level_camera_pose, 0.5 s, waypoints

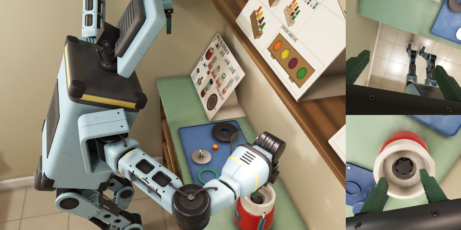R 280 923 679, 1 100 0, 68 0 74, 55. L -44 636 1330, 0 100 0, 28 0 -96, 110. Base. Camera 1889, -1 65 76, 100 1 0
R570731420501600500568500574055 L489659583500600500528500404110 B500500500

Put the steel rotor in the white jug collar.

R557721434501600500568500574032
